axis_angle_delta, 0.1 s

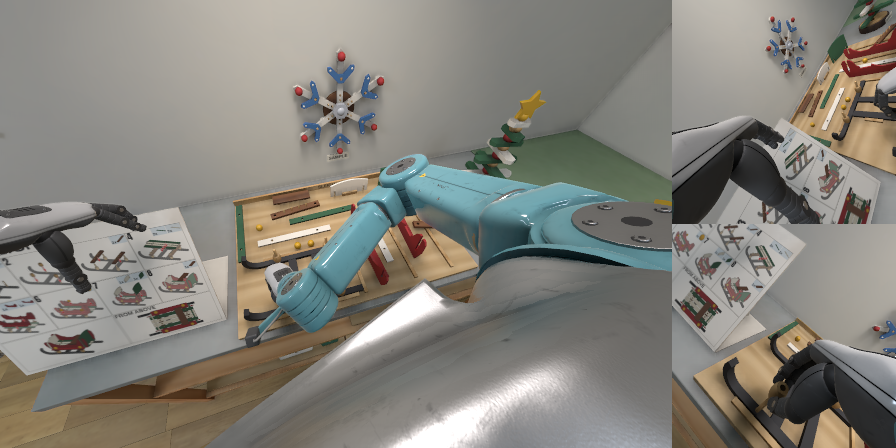R 330 -43 112, 3 15 -99, 99 -13 1, 17, tips 15 31 124, 24 63 125, 7 63 125. L 479 157 295, 0 -1 -100, -70 71 0, 96, tips 15 12 123, 21 -106 124, 4 -106 125. Base. Head -35 52. Camera 103 -43 624, 51 -35 -79, -57 -82 0

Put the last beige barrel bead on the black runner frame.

right position: -0.1 0.0 -0.4; rotation: 0.57 -0.39 0.72 0.6; gripper: 0.2; thumb: 0.0 0.6 -0.2; index: -0.1 -0.2 -0.1; middle: 0.0 -0.4 -0.2
left position: 0.0 0.0 0.0
base: 0.0 0.0 0.0
